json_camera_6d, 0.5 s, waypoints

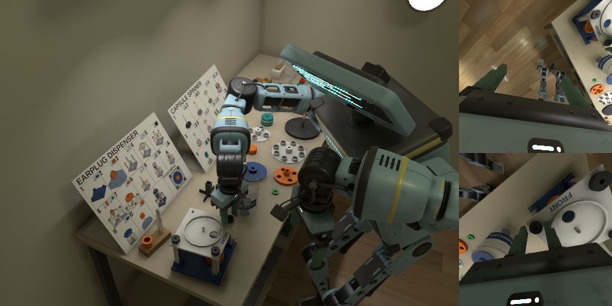R 1 194 1175, 0 78 63, -71 44 -55, 34. L 169 194 857, -1 77 64, -25 -62 75, 110. Base. Camera 1048, 1 -78 -63
{"right": {"position": [0.001, 0.194, 1.175], "rotation": [0.708, 0.445, -0.549, -0.707, 0.444, -0.551], "gripper": 0.034}, "left": {"position": [0.169, 0.194, 0.857], "rotation": [-0.969, 0.149, -0.195, -0.245, -0.618, 0.747], "gripper": 0.110}, "base": [0.000, 0.000, 0.000]}

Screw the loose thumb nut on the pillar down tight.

{"right": {"position": [0.001, 0.195, 1.176], "rotation": [0.958, -0.183, 0.223, 0.288, 0.601, -0.745], "gripper": 0.034}, "left": {"position": [0.169, 0.195, 0.858], "rotation": [-0.969, 0.150, -0.195, -0.246, -0.618, 0.746], "gripper": 0.110}, "base": [0.000, 0.000, 0.000]}
